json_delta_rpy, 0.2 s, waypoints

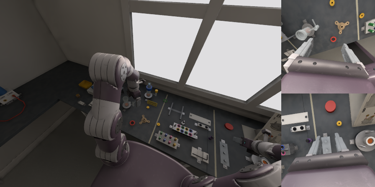R 446 -463 125, 50 2 -86, 3 -100 0, 44. L 392 258 222, -1 0 -100, -54 -84 0, 94. Base. Camera 13 32 794, 60 28 -75, 42 -91 0

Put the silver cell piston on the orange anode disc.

{"right": {"position": {"x": 7.2, "y": 54.5, "z": -0.1}, "rotation": {"roll": 0.5, "pitch": 0.2, "yaw": 5.0}}, "left": {"position": {"x": 0.1, "y": 0.0, "z": -0.1}}, "base": {"forward": 0.0, "left": -0.1, "turn_left": 0.0}}
